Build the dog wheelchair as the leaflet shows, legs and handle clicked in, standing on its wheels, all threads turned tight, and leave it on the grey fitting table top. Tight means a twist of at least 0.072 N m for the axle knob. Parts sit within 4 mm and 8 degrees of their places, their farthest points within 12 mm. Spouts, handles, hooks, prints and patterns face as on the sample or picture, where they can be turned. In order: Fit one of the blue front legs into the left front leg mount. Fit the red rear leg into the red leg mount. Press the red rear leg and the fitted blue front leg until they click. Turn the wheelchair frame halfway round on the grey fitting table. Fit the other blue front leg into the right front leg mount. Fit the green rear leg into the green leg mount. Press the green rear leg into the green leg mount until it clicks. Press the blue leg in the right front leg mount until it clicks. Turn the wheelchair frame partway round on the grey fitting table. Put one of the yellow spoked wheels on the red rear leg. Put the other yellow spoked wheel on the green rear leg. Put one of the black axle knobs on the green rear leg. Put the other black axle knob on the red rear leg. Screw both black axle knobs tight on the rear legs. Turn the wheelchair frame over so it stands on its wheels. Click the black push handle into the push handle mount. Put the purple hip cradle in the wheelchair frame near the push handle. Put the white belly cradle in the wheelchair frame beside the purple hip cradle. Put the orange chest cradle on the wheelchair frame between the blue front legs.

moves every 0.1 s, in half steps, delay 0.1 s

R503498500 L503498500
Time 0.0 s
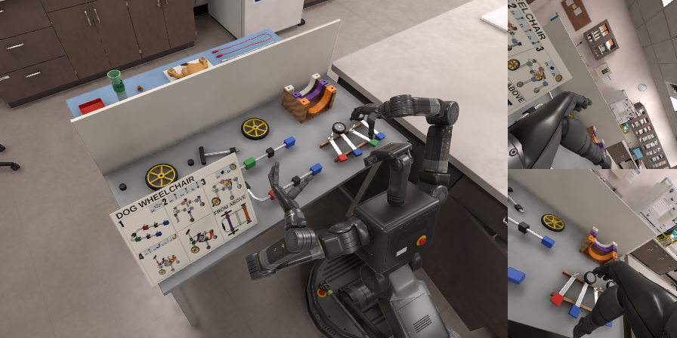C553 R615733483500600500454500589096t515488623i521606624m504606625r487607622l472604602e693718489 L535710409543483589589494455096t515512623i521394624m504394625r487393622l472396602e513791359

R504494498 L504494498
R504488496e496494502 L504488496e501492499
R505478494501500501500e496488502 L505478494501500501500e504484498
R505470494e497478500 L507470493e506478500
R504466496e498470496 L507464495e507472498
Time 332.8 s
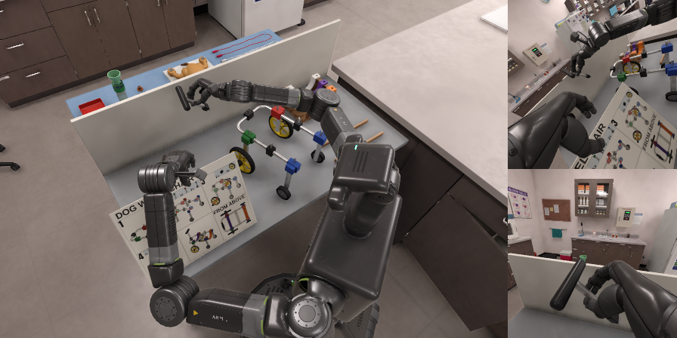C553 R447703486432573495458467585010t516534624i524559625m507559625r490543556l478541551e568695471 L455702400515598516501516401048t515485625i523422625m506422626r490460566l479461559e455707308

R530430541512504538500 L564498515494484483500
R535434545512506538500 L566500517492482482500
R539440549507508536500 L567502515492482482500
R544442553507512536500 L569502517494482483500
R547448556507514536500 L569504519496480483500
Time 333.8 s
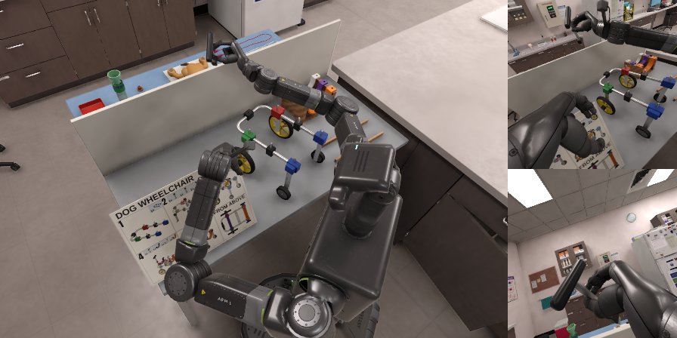C553 R468672516403517520506442581010t516534624i524559625m507559625r490543556l478541551e585704471 L492705412540590516538500407048t515485625i523422625m506422626r490460566l479461559e461711322

R562490545493526529500e510528492 L567520518502478486500
R561500540490526526500e510524492 L566526517504478487500
R562510530487526523500e514520494 L565530518506480487500e522524520
R560518520483526522500e515516495 L562534518508480485500e512512511
R558530507478528518500 L557540517509480487500e503500506
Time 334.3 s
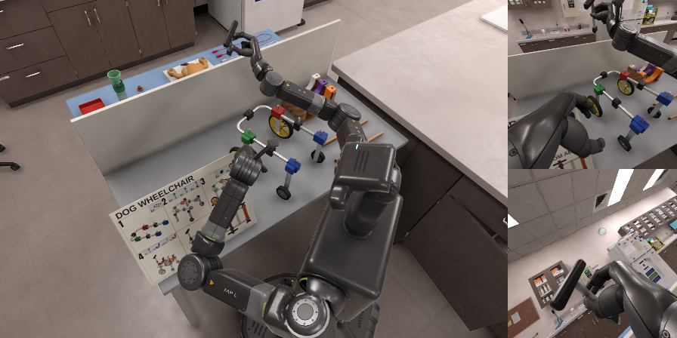C553 R485670529409495541538454580010t516534624i524559625m507559625r490543556l478541551e589710469 L510712418547584527554497416048t515485625i523422625m506422626r490460566l479461559e467718329

R554538495477526514500 L555542517512480487500e503500503
R546550479472522510500 L552550517513480485500e510514504
R539556466468520506500 L548552519515482487500e514524505
R529566448466516502500 L543556518516484488500e514522505
R517572434464512497500 L539556519516486488500e513520504
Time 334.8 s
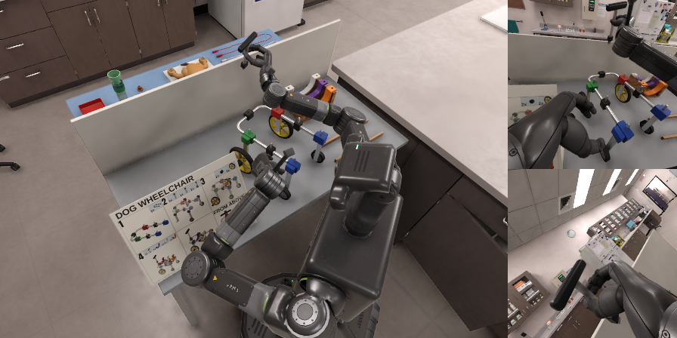C553 R499682528421497561560479577010t516534624i524559625m507559625r490543556l478541551e594713467 L524724425551574545568497427048t515485625i523422625m506422626r490460566l479461559e469721330

R505572426464508495500 L533552517515488489500e513514506
R494564427469504493500 L525544514514490491500e513514506
R492550441477500493500t502516494l500501500 L516532509508492494500e514518505
R492534458486498495500 L512520505506494497500e516520503
R496514478493500496500 L507508501504498498500
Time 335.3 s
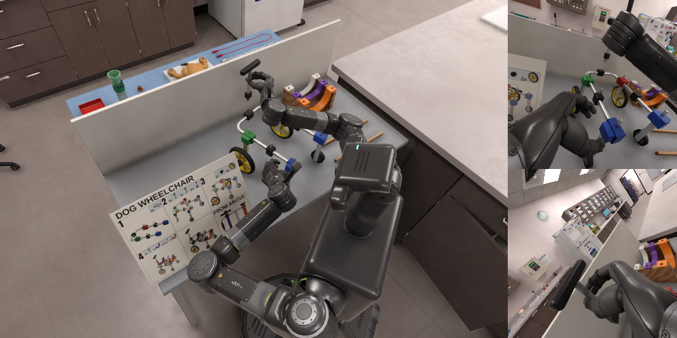C553 R501701511426519564565498576010t516534624i524559625m507559625r489543556l478542551e592719465 L532737430551563559576500435048t515485625i523422625m506422626r490460566l479461559e473726330

L504500498501500499500
L500498497
hold
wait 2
L498498496
R498496496 L497498497
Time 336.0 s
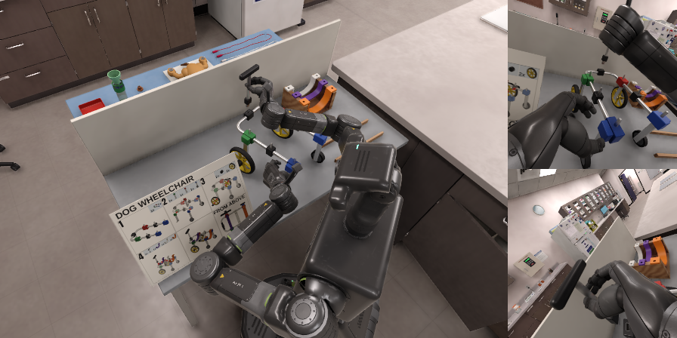C553 R500703509426521564565499576010t516534624i524559625m507559625r489543556l478542551e592720465 L533738431551562560576500435048t515485625i523422625m506422626r490460566l479461559e474727330

hold
hold
hold
R501504496500498500500 L509506502
R501510496 L517516510
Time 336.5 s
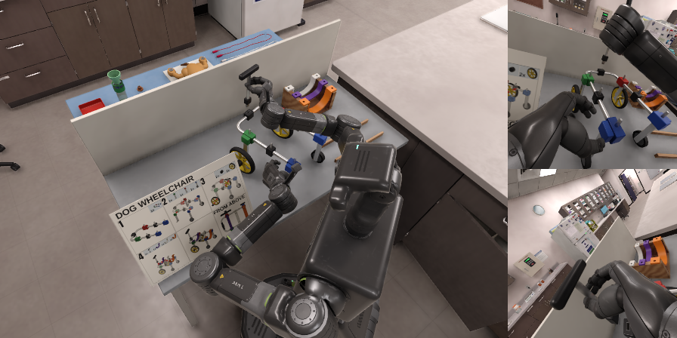C553 R500703509426521564565499576010t516534624i524559625m507559625r489543556l478542551e591720465 L533738431551562560576500435048t515485625i523422625m506422626r490460566l479461559e473727330

R504514496499498499500 L522520515
R504514496 L521518516
R504512496499498499500 L516516515
R501510496 L512512511
L507506504
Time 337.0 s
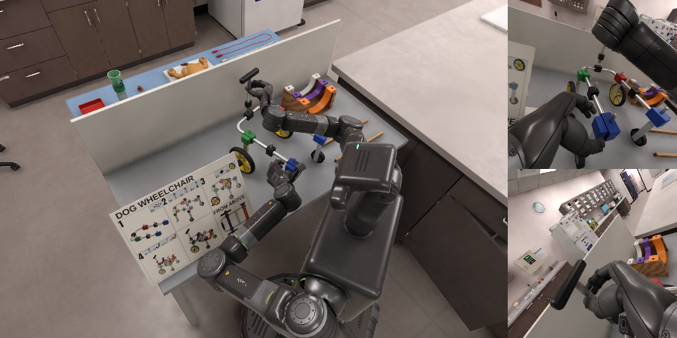C553 R501707509425523562564500577010t516534624i524559625m507559625r489543556l478542551e594720465 L537743435551562560576500435048t515485625i523422625m506422626r490460566l479461559e479731334

hold
hold
L500498497
Lt500497500i500503500m500503500
Lt500494500i500505500m500505500
Lm500505500
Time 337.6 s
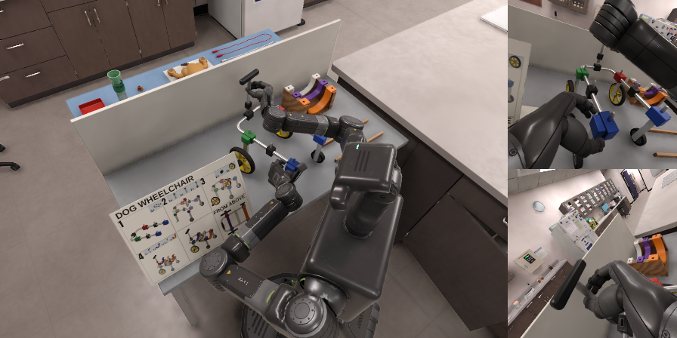C553 R501708509425523562564500577010t516534624i524559625m507559625r489543556l478542551e594720465 L538744436551562560576500435046t515483625i523423625m506423626r490460566l479461559e479731334

Lt500495500i500505500m500505500
Lt500495500i500505500m500505500
Li500505500m500505500
Lt500501500i500502500m500501500
Lt501488497i500505499m500505498r500500499l500500499
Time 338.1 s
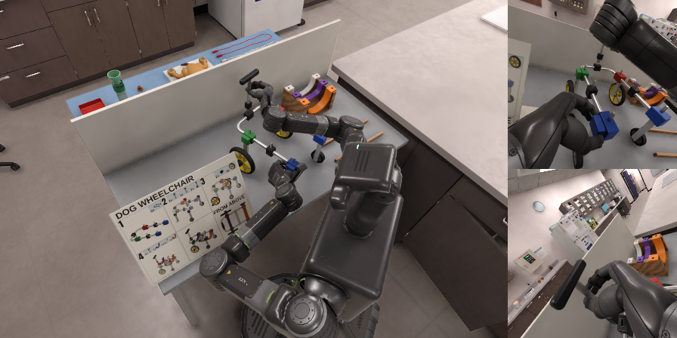C553 R501708509425523562564500577010t516534624i524559625m507559625r489543556l478542551e594720465 L538744436551562560576500435035t515479625i524429626m506429626r490460566l479461559e479731334

Lt502476493i499510497m500511495r500500497l500500497
Lt503467489i498514496m500515494l501500497
Li498515496r500500497
Li498516496m499515495r500500497l501499498
Ll500500498
Lr500500497l500500498
Lr500500497l500500498
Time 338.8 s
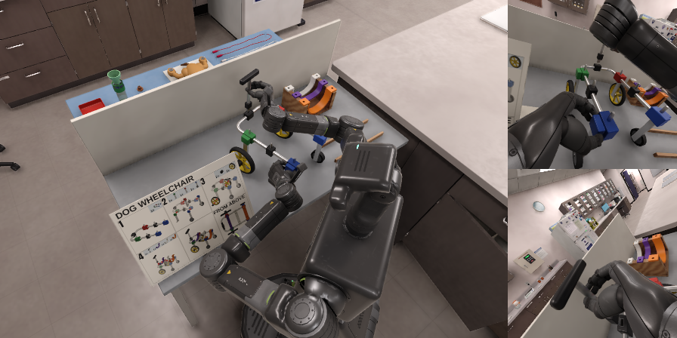C553 R501708509425523562564500577010t516534624i524559625m507559625r489543556l478542551e594720465 L538744436551562560576500435032t515476624i523429625m506430625r490460561l479460555e479731334

R500498497
R503502497500500497500 Lr500499498l500499498
R503506497500502497500
R503508497
R500508497 Lr499499498l500499499
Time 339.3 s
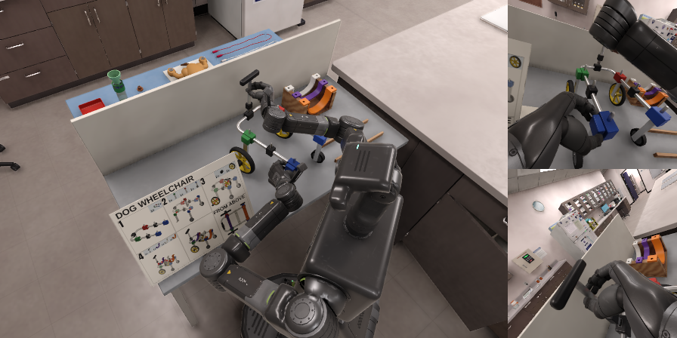C553 R501709509426524563564499577010t516534624i524559625m507559625r489543556l478542551e594720464 L538744436551562560576500435032t515476624i523429625m505430625r491459558l479460552e479731334

R500508497
R500508497e501510496
R500508497e501518493 Lr500498499l500499499e497494506
R500508497e500518492
R500508497e501512493
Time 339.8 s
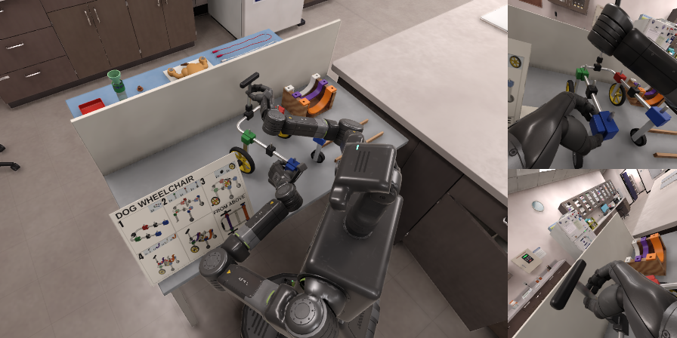C553 R501712509426524563564499577010t516534624i524559625m507559625r489543556l478542551e594723463 L538744436551562560576500435032t515476624i523429625m505430625r490458556l478458551e479731334

R500506497e504506496
R500508497e503508494
R500508497e501512493
Re503510494
hold
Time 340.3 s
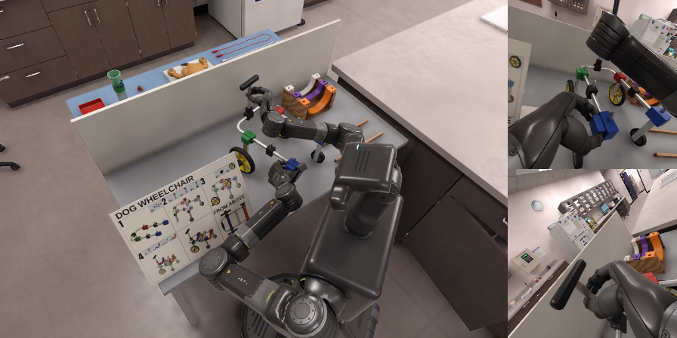C553 R501715509426524563564499577010t516534624i524559625m507559625r489543556l478542551e594726462 L538744436551562560576500435032t515476624i523429625m505430625r490457556l478458551e479730334

hold
R500504497i499493498m499490496
R500508497t503526489i498488496m498486493r500500501
R500512497t504538480i496481492m498480488e503510494
R500518497499500499500t504539479m498479488e501518490
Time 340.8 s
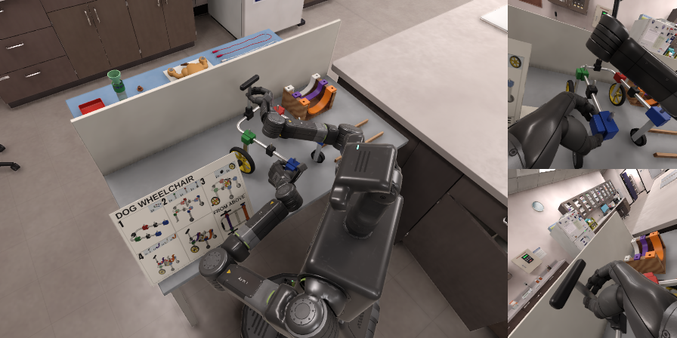C553 R501715509426523563564499577009t517535624i524559625m506559625r489543556l478542551e594727461 L538744436551562560576500435032t515476624i523429625m505430625r490457556l478458551e479730334

R498522496i496480491e501522487
R497524497r500500499e501520487
Re501514490
hold
Rt500538479
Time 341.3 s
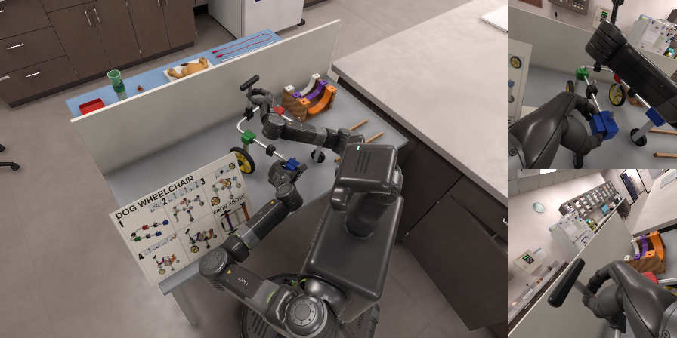C553 R501716509426522563564498577008t520536624i522559625m508558624r490543556l478542551e594731459 L538744436551561560576500435032t515476624i523429626m505430625r490457556l478458551e479730335

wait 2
R499512499
R499504499t499538479
R497500497
R496496499
R499496499 L499498499
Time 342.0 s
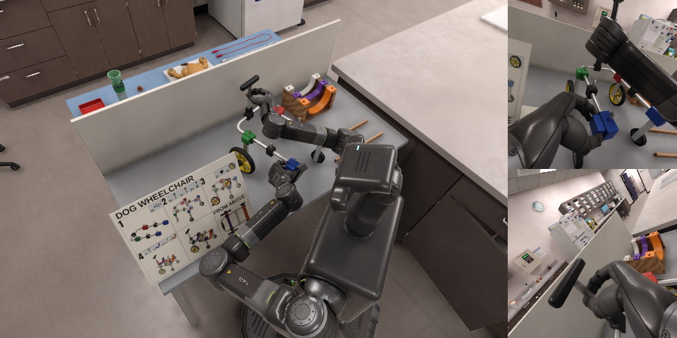C553 R501716508426524563564498577008t518536624i522559625m508558624r490543556l478542551e594731459 L538744436551562560576500435032t515476624i523429626m505430625r490457556l478458551e479730335

hold
hold
Rt500538480
Rt499530486i499485494m497484492 Lt502477493i499513496m500512496
Rt499511497i500495499m499494498 Lt500492498i500504499m500504499
Rt500499500i500501500m501500500 Lt500501500i500499500m500499500
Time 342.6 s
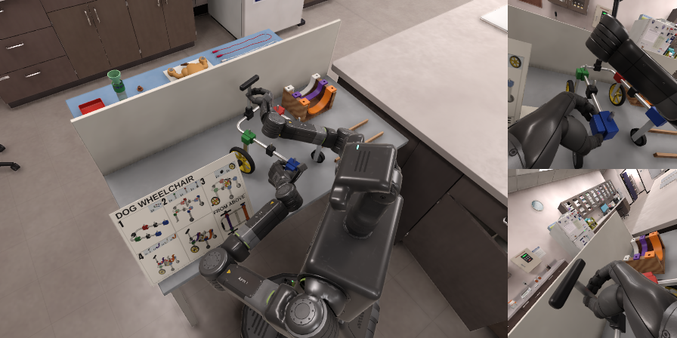C553 R501716509426524563564499577008t517535624i522559625m506558625r490543556l478542551e593731459 L538744436551562560576500435032t515476624i524429625m505430625r490457556l478458551e479730334

Ri499501500m501501500 Lt500501500i500498500
Rt500499499i499502499m501502499 Lt500501500i500497500m500498500
Rt500499500i500502500m500502500 Lt500501500i500497500m500498500
Rt499494500i500506500m501506500r500499501l500499501 Lt500506500i500495500m500494500r500501501l500501501
Rt498488500i501512500m500513500r500499502l500500503 Lt500508500i500495500m500494500r500501502l501503503
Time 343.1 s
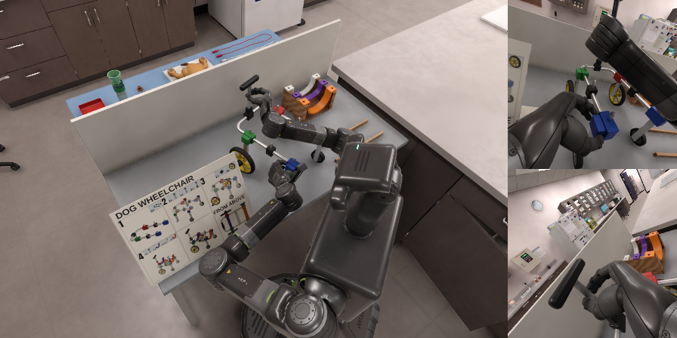C553 R501716509426524563564499577015t518532624i522562625m508561625r490543556l478542551e593731459 L538744436551562560576500435038t515479624i524426625m505427626r490457556l478458551e479730334

Rt498488500i501512500m500512500r500498506l501499504 Lt500506500r500502506l501503504
Ri501507500r500499504l501498506 Lt500502500m501498500r500501504l501502505
Rt499497500i501502500m498503500r501497504
Rr500498503l500499502 Lr500502503
R501496496r500499503l501500502 L498496496t500499500r500502503l500500502
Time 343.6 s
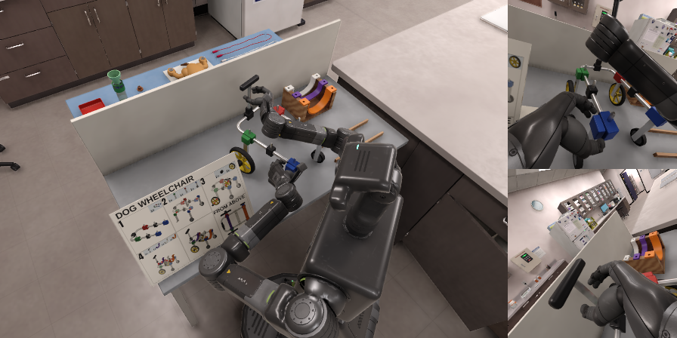C553 R501716509426524563564499577039t516520624i523573625m507574625r490540562l478540557e593731459 L538744436551562560576500435049t515486624i524422625m506422626r490459561l479461556e479730334

R512492487r500500502 L492488488r500501503
R526488475 L483478480r500500502l500500502
R539486466r500501502e535504491 L477468471
R551484468499500501500l500499501e546508485 L470460473r500499502l500500502
R574482487497500500500e565508476 L460442488e460444496
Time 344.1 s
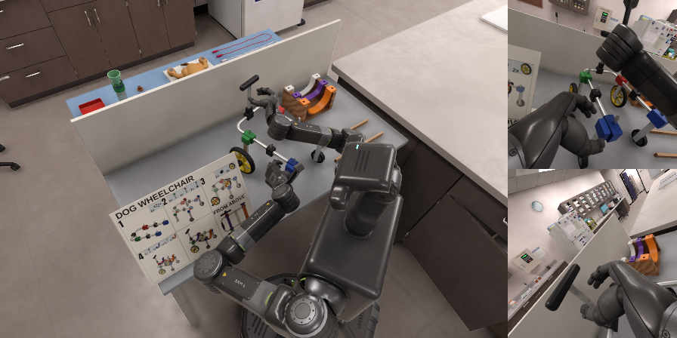C553 R508714504426524562564499577039t516520624i523573625m506574625r490540565l479540559e598730458 L534739432551562560576500435048t515485624i524422625m506422626r490461565l478461559e476729332

R591480510496500499500e586496470 L452428508e449398508
R595492529499500499500 L449420521e455388511
R584502538 L454428523e472414507
R564506534504502501500 L465446517
R543506521 L475462510
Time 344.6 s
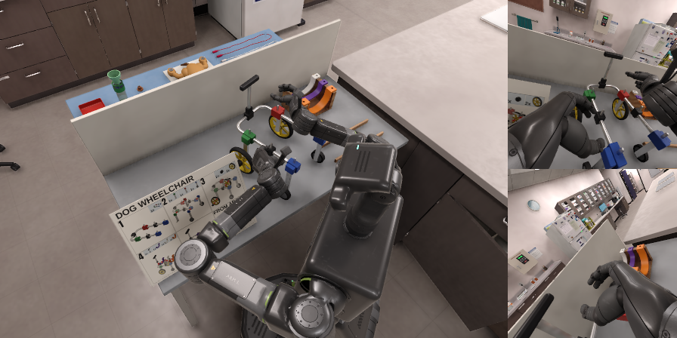C553 R530712509425526562564500577039t516520624i523573625m506574625r490540566l479539560e619730450 L522721435551562560576500435048t515485624i524421625m506421626r490460566l478461560e465707332

R522502509 L486480503
hold
hold
L500500497
hold
hold
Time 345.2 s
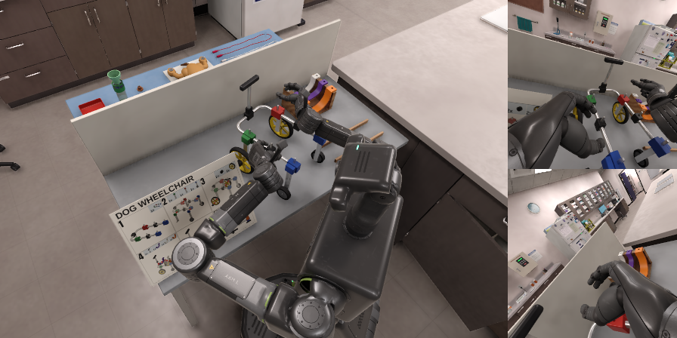C553 R534713512426524563564499577039t516520624i523573625m506574625r490540566l479539560e623732446 L520718436551562560576500435048t515485624i524421625m506421626r490460566l478461560e464704332

R497498497
hold
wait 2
B499498500
B496493500
B491485500
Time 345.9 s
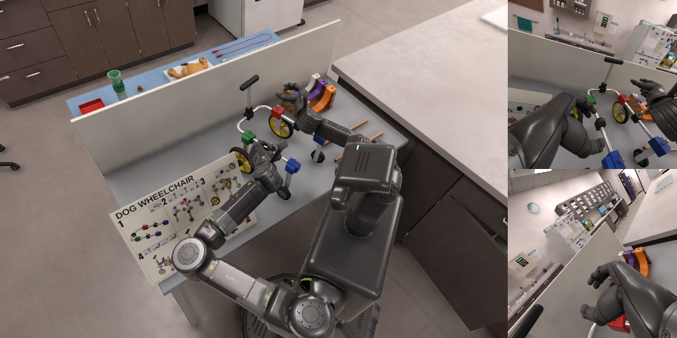C553 R534713512426524563564499576039t516520624i523573625m506574625r490540566l479539560e623732446 L520718436551561560576500435048t515485624i524421625m506421626r490460566l478461560e464704332

B486477501
B482469501
B478463500
B475457500
B472452501
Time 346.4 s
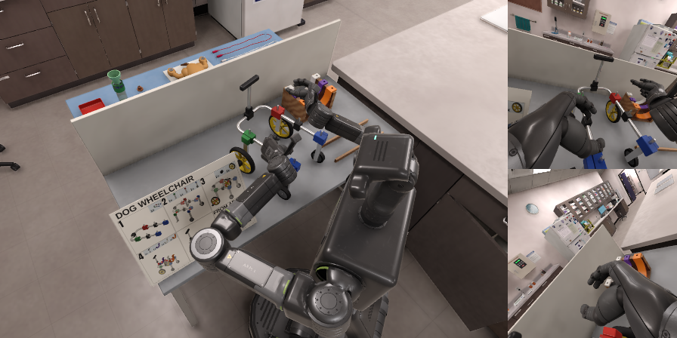C553 R547713520426524563564499577039t516520624i523573625m506574625r490540566l479539560e636732454 L533718445551561560576500435048t515485624i524421625m506421626r490460566l478461560e477704340

B470448501
B468445501
B467443501
B467444501
B467443500
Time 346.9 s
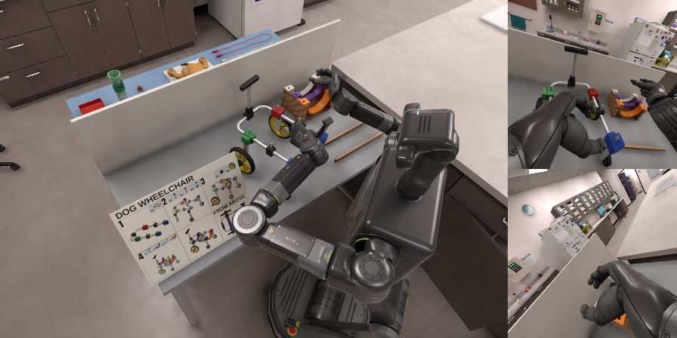C553 R573713539426524562564500577039t516520624i523573625m506574625r490540566l479539560e662732473 L560718463551562560576500435048t515485624i524421625m506421626r490460566l478461560e504704358

B468445500
B470448501
B472452501
B475457501
B478463500
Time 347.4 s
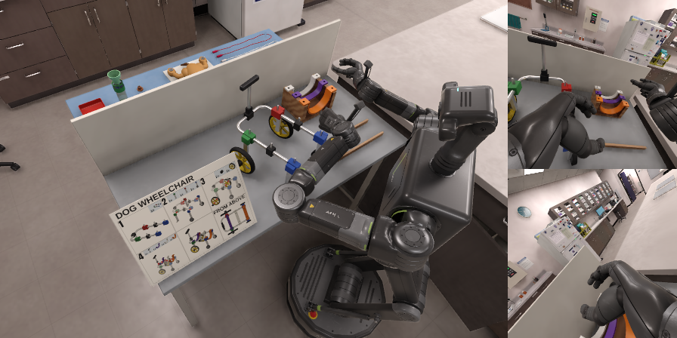C553 R601713557425524562564500577039t516520624i523573625m506574625r490540566l479539560e690732491 L587718481551562560577500436048t515485624i524421625m506421626r490460566l478461560e532704376

B482470500
B486477500
B491485501
B496492501
hold
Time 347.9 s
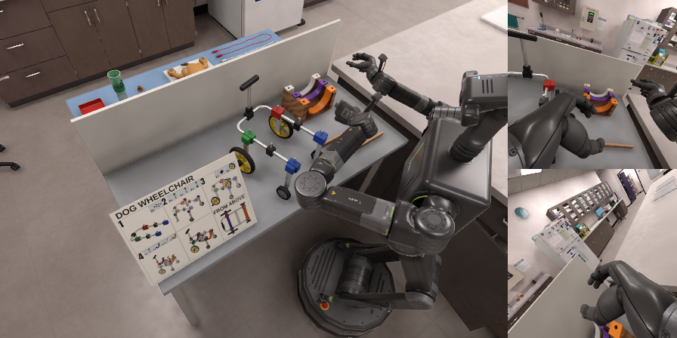C553 R616713566425524562564500577039t516520624i523573625m506574625r490540566l479539560e704732501 L602718491550562560577500436048t515485624i524421625m506421626r490460566l478461560e546704385

hold
R497500500
hold
hold
hold
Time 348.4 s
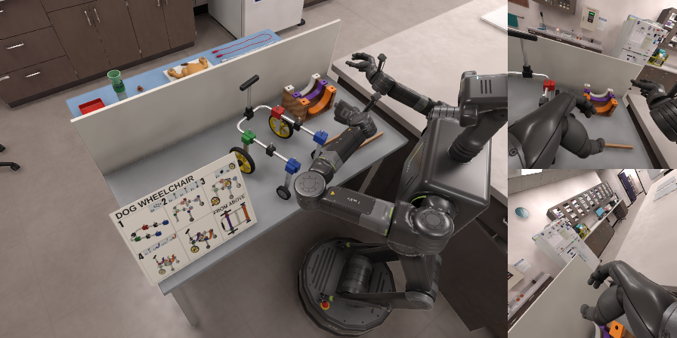C553 R615713567425524562564499577039t516520624i523573625m506574625r490540566l479539560e704732502 L601718491551561560577500436048t515485624i524421625m506421626r490460566l478461560e547704386

hold
hold
R489502498500498494500
R480508501499494489500
R466514504499488480500
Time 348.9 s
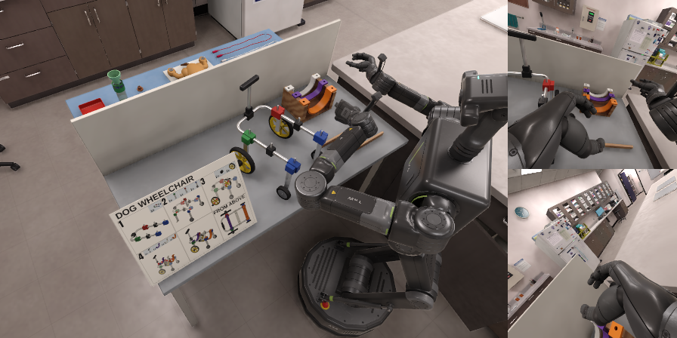C553 R614714567425526561563499577039t516520624i523573625m506574625r490540566l479539560e704732502 L602718491551562560577500436048t515485624i524421625m506421626r490460566l478461560e547704386

R458520505499484472500e493458534
R452524505499484469500e488450540
R451524504499484469500e485448540
R452526502499482469500e482448538 L500498497
R455528502497482468500
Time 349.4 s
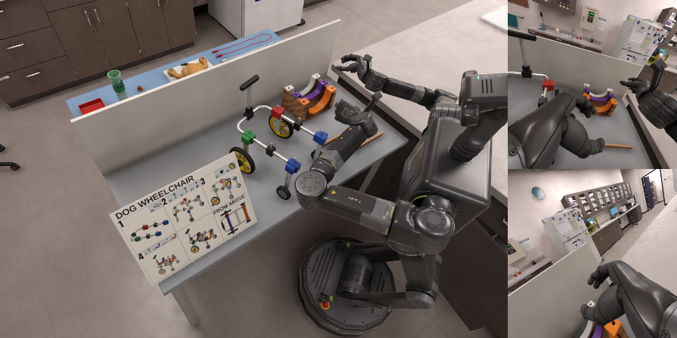C553 R604721568426544551551486585039t516520624i523573625m506574625r490540566l479539560e701721511 L602718491551562560577500436048t515485624i524421625m506421626r490460566l478461560e547704386

R458528502498482466500
R459528503498482466500
R462528503497482468500
R465528503497482468500
R469528501499482469500
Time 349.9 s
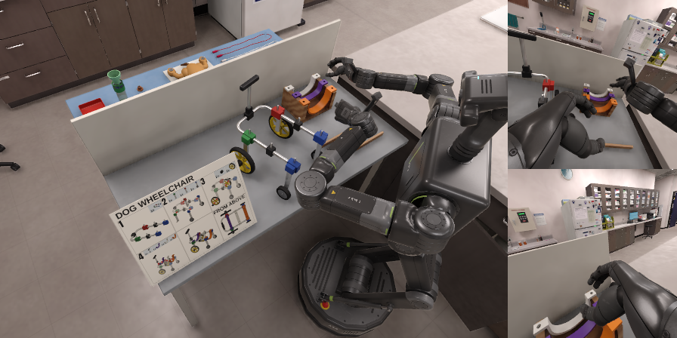C553 R592731569437568538528474593039t516520624i523573625m506574625r490540566l479539560e692711520 L602718491551562560577500436048t515485624i524421625m506421626r490460566l478461560e547704386

R469528501499482469500
R472528501500482467500
R473528500500482467500
R475528501497484468500
R476526503497484468500
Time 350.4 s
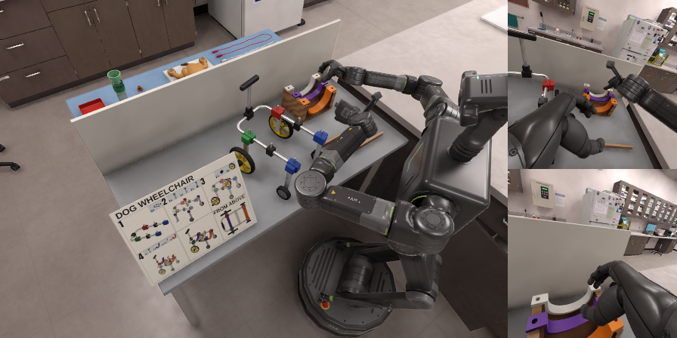C553 R585739570453583529506470595039t516520624i523573625m506574625r490540566l479539560e685715521 L602718491551562560577500436048t515485624i524421625m506421626r490460566l478461560e547704386

R480524501499482469500
R483524501500482467500
R486522503500482467500
R486522503499482469500
R489522506499482469500
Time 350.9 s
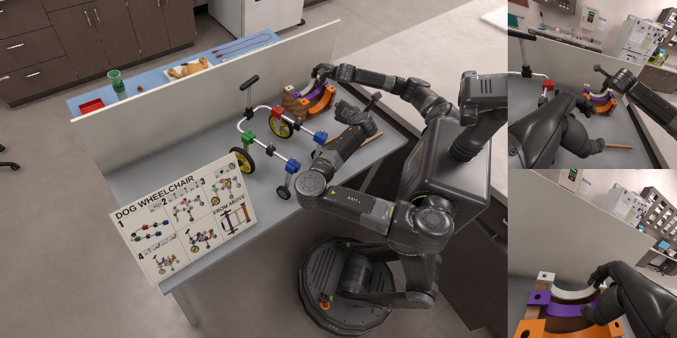C553 R580747571476595522482474595039t516520624i523573625m506574625r490540566l479539560e674718522 L602718491551562560577500436048t515485624i524421625m506421626r490460566l478461560e547704386

R490520505497482468500
R492518506497484468500
R492516506500482467500
R495516506500482467500
R496512507499482469500
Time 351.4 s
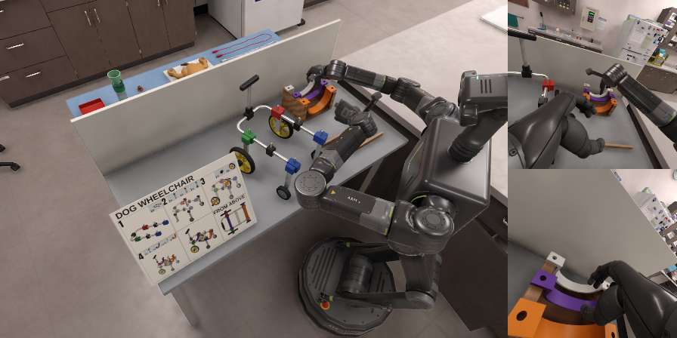C553 R578753573502598518460485590039t516520624i523573625m506574625r490540566l479539560e664719522 L602718491551562560577500436048t515485624i524421625m506421626r490460566l478461560e547704386

R496510507500484470500
R498508509499486472500
R497506506499488477500
R500502503499492486500
R501500499501496493500
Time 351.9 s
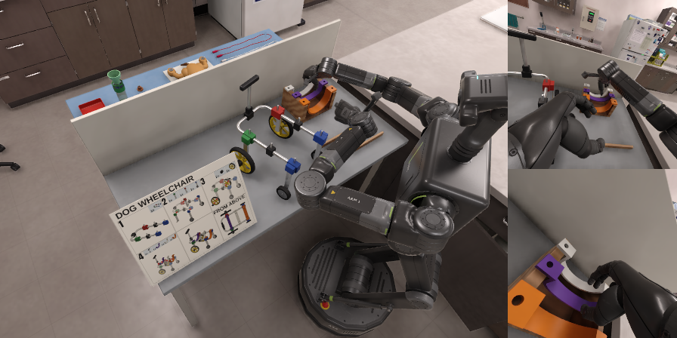C553 R578757576526595518445498584039t516520624i523573625m506574625r490540566l479539560e654718522 L602718491551562560577500436048t515485624i524421625m506421626r490460566l478461560e547704386

hold
R501496499
hold
R500500497
R500514497
R503530497e504504498
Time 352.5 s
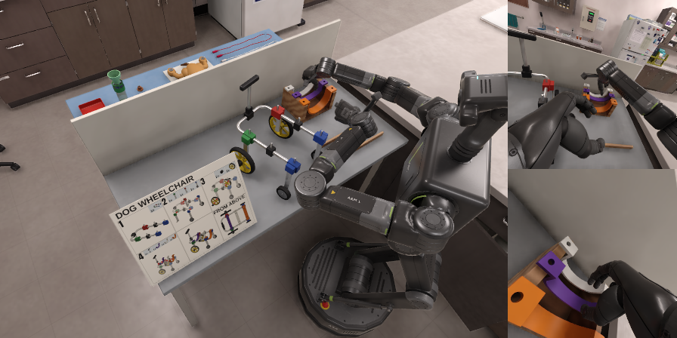C553 R578757576528594519444500583039t516520624i523573625m506574625r490540566l479539560e653718522 L602718491551562560577500436048t515485624i524421625m506421626r490460566l478461560e547704386

R504548498
R504558498
R503554497
R500542497
R500530497
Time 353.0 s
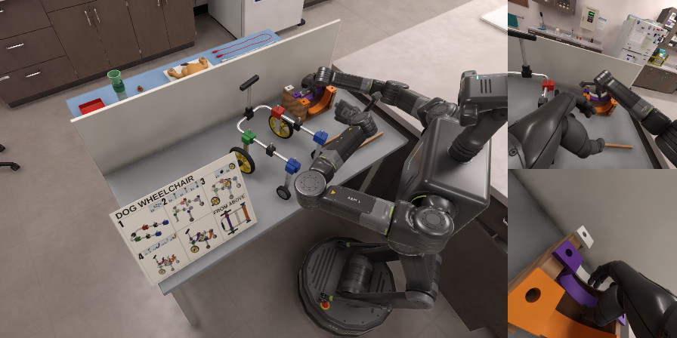C553 R579770576528594519444500583039t516520624i523573625m506574625r490540566l479539560e654721520 L602718491551562560577500436048t515485624i524421625m506421626r490460566l478461560e547704386

R503524497
R503512497
hold
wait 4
R503496497
hold
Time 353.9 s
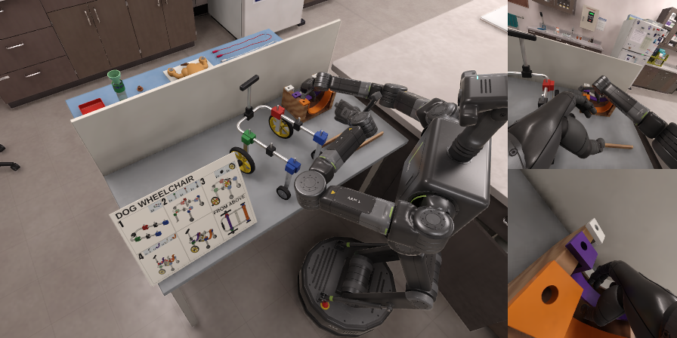C553 R579776576528594519444500583039t516520624i523573625m506574625r490540566l479539560e653723519 L602718491551562560577500436048t515485624i524421625m506421626r490460566l478461560e547704386

hold
hold
Rt499505500i500496500m500496500
hold
hold
Rt500504500i500496500m500496500
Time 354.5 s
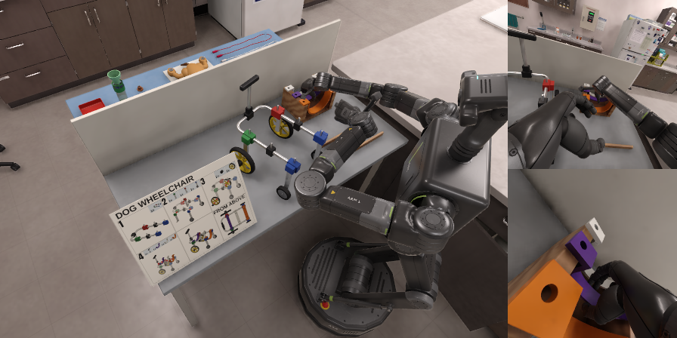C553 R579776576528594519444500583032t515524624i523570625m506571625r490540566l479539560e653723519 L602718491551562560577500436048t515485624i524421625m506421626r490460566l478461560e547704386

hold
Rt500504500i500496500m500496500
Rt500499500i500501500m500496500
Rt501505499i500499500m500499500
Rt502516496i499493498m500495498r500500498l501501498
Rt503527491i499488497m500490496r500500497
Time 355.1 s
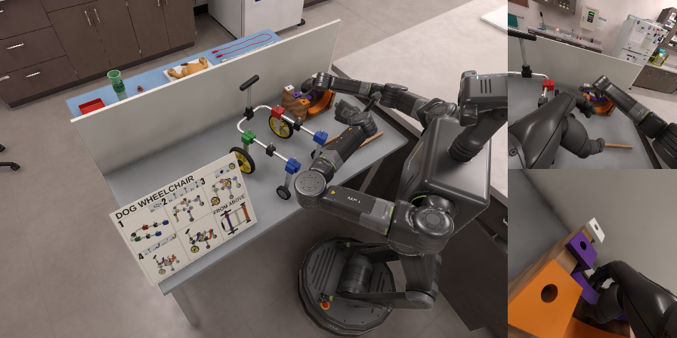C553 R579776576528594519444500583028t515525624i523568625m506567625r490540566l479539560e653723519 L602718491551562560577500436048t515485624i524421625m506421626r490460566l478461560e547704386

Rt503527490i499487496m500488495l501500497
Rt502527491i499486496m499487495r500500497l501500497
Rt502526491i498485496r500500497
Rm499486495l500500498
Ri498486496r500500497l500500498
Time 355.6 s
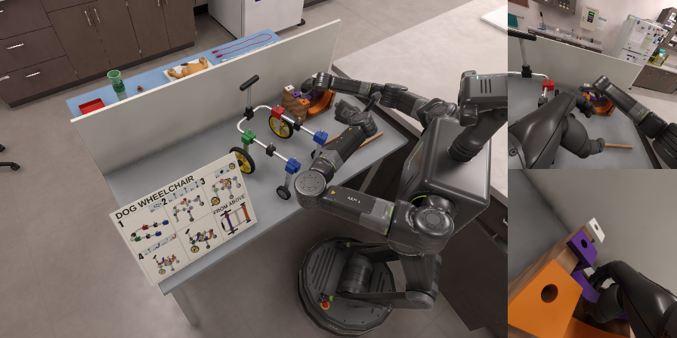C553 R579776576528594519444500583024t515528624i524567625m506567625r490540561l479539555e653723519 L602718491551562560577500436048t515485624i524421625m506421626r490460566l478461560e547704386

R501486499 L500496494
R501470499r500501497l500501498 L498492493
R500450497 L497486489
R501434496 L495480482
R497422492r499501498l500501498 L493476478
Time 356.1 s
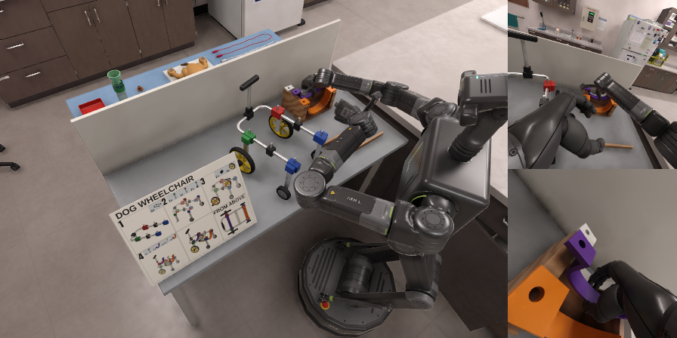C553 R579769576528594519444500583024t515528624i524567625m506567625r490541558l479540553e654722520 L601716490551562560577500436048t515485624i524421625m506421626r490460566l478461560e546703385

R489416482499498501500 L490470475
R477412469499494501500 L489466474
R464412456499490501500r500502499l500501499 L487462469
R452418443499488501500e468478503 L487462467e485472478
R445426436500488503500e460480499 L486460465
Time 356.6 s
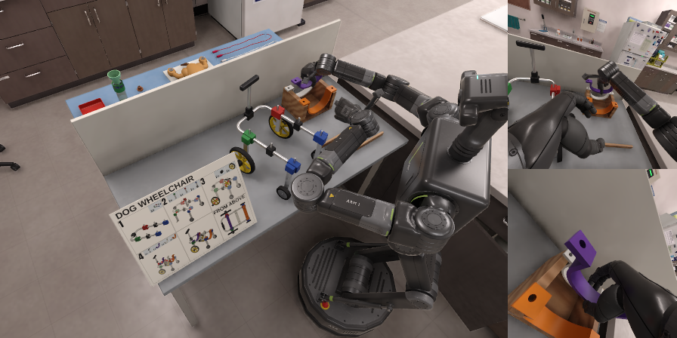C553 R573747569526595520440500580024t515528624i524567625m506567625r490542556l478542551e652716522 L598708484551562560577500436048t515485624i524421625m506421626r490460566l478461560e543699381

R439438431500488503500e453484495 L487460467
R434448427499488504500e447492490 L487460467
R435456422499488504500 L486460468
R437460418500488503500 L487458467
R438466417500490503500 L487460467
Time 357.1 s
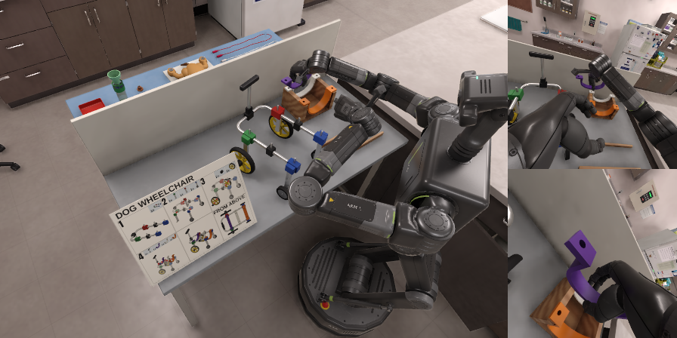C553 R556733550520595522431498572024t515528624i524567625m506567625r490543556l478542551e639712520 L594698476551561561577500436048t515485624i524421625m506421626r490460566l478461560e539692374

R438468414500490503500 L487460467
R439470409500490503500 L487460467
R441474411500492500500 L484460467
R441478411500494500500 L487460467
R439480409500496500500e434484459 L487460467e493472469
